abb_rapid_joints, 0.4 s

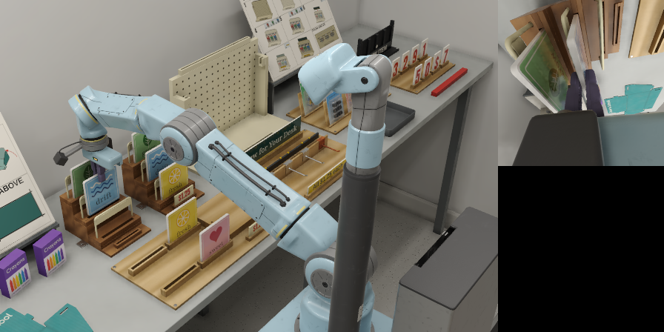R joints -4 61 -7 43 -20 90 62, 756 25 1022, 0 1 -100, -100 0 0, 6. Torso joints 583. Base. Camera -451 921 2017, 52 -65 -55, -78 -63 1
MoveAbsJ [-4.4,61.1,-7.3,43.5,-19.7,90.3,62.3], vmax, fine, tool0;
g_MoveTo 6.2;
Set_torso [582.8];
Set_base [0.0,0.0,0.0];

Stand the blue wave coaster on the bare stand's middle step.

MoveAbsJ [-4.4,61.5,-7.2,44.1,-19.2,88.8,62.9], vmax, fine, tool0;
g_MoveTo 0.5;
Set_base [0.0,-0.2,0.0];
